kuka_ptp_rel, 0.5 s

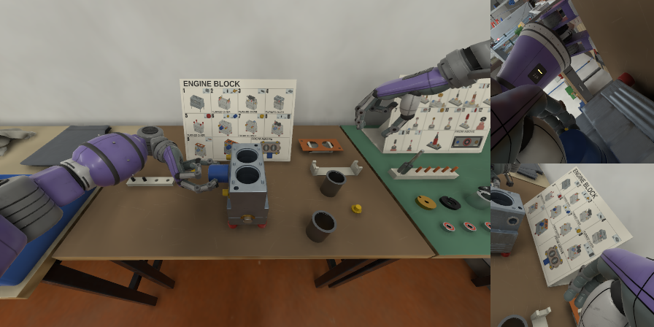R joints 130 72 -85 93 108 -70 -24, 531 -317 1043, 0 0 -100, 71 71 0, 38, tips 15 20 124, 24 73 125, 6 74 125, -10 40 66. L joints 92 40 -74 66 154 -101 163, 471 83 939, 0 -100 -1, 99 -1 13, 44, tips 16 -17 124, 24 -76 125, 6 -76 126, -10 -40 66. Torso joints 383. Base. Head 0 45. Camera 182 0 1265, 71 0 -71, 0 -100 0

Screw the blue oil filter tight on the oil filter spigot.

R: PTP_REL {A1 0.08, A2 -0.01, A3 0.04, A4 -0.04, A5 0.03, A6 -0.08, A7 -0.01}
R: GRIP(38.7)
L: PTP_REL {A1 -0.36, A2 13.35, A3 4.31, A4 26.77, A5 -22.83, A6 25.01, A7 -26.31}
L: GRIP(26.5)
L: SET_thumb({thumb_x 1.4, thumb_y -23.5, thumb_z -5.8})
L: SET_index({index_x -1.5, index_y 11.8, index_z -2.0})
L: SET_middle({middle_x -0.1, middle_y 11.2, middle_z -3.8})
L: SET_ring({ring_x 0.0, ring_y 0.6, ring_z -4.3})
